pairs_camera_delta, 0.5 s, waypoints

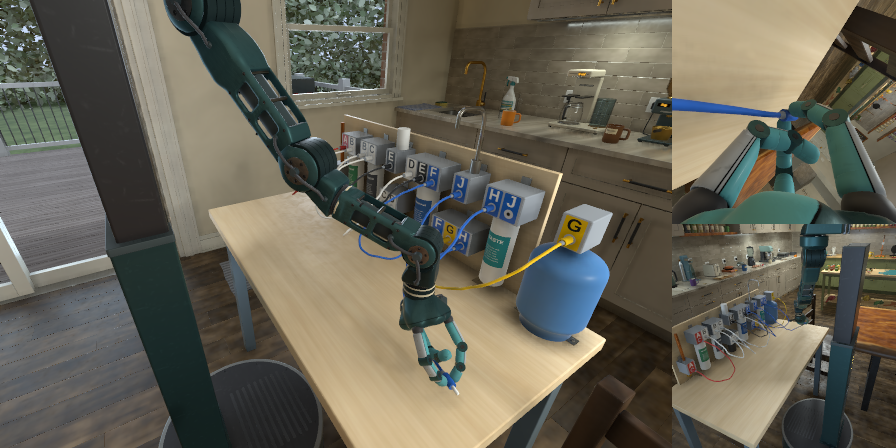R 199 279 609, 27 93 -23, 28 -31 -91, 22, tips 0 29 107, 14 8 153, -11 7 151. Base. Camera 579, 0 -89 -46

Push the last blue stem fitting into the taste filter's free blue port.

position x=-2 y=-80 z=-3 rotation rx=-0.1 ry=-28.4 rz=-14.9 grip=-14 thumb thumb_x=+0 thumb_y=+0 thumb_z=+0 index index_x=-20 index_y=-11 index_z=-12 middle middle_x=+17 middle_y=-10 middle_z=-11
